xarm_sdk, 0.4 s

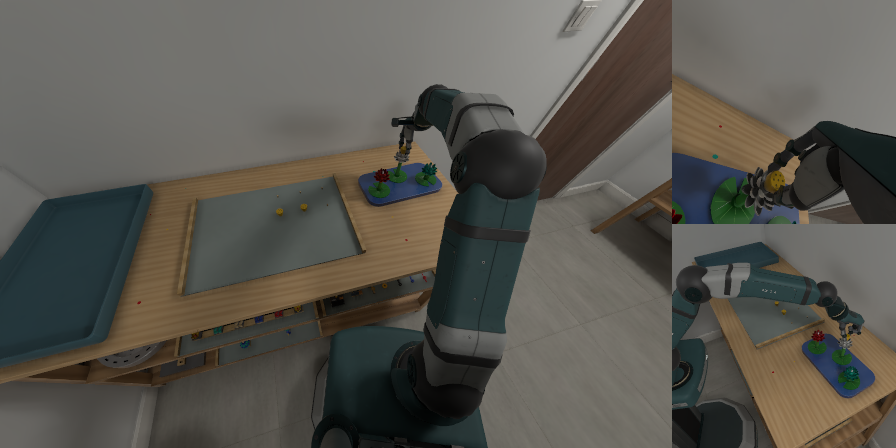R 731 11 149, 0 0 -100, 100 -1 0, 3, tips 4 32 125, 26 56 126, 7 45 70. Camera 14 181 615, 60 6 -80, 10 -99 0
arm.set_servo_cartesian([731.0, 10.8, 148.6, 179.9, -0.1, 89.5])
arm.set_gripper_position(27)
arm.move_thumb(3.9, 32.3, 124.7)
arm.move_index(26.5, 55.9, 126.1)
arm.move_middle(6.5, 44.8, 69.7)

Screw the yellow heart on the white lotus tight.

arm.set_servo_cartesian([730.9, 10.4, 148.1, 179.9, -0.1, 89.5])
arm.set_gripper_position(0)
arm.move_thumb(17.8, 41.9, 121.3)
arm.move_index(19.5, 45.2, 121.1)
arm.move_middle(6.5, 44.7, 68.8)
